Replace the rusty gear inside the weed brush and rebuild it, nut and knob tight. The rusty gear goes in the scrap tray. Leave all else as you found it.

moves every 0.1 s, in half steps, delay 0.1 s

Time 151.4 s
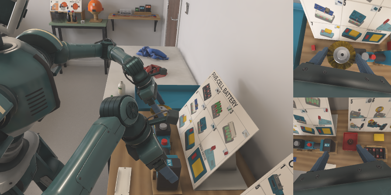C531 R516611354551584517531500405088e458585279 L522630443554584496491501400086e456591511

L507504501
L506504503
L503504503
L501504504
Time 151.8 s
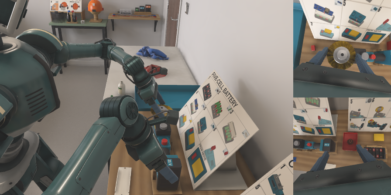C531 R516611354551584517531500405088e458585279 L522630443554584495490500400086e456591511

L499504504
L499504501
L500504500
L501506499
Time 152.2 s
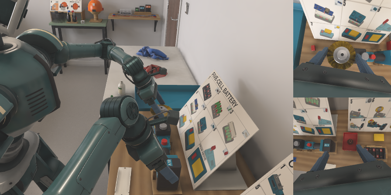C531 R517611354551584517531500405088e458585279 L522630443555583495491500400086e456591512

hold
L501506499
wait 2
L499504496
L497504494
hold
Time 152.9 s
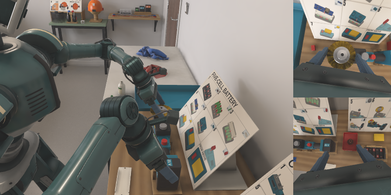C531 R517611354551584517531500405088e458585279 L522630443555583496491501400086e456591511

L500504494
L503504494
L506504494
hold
L508504497
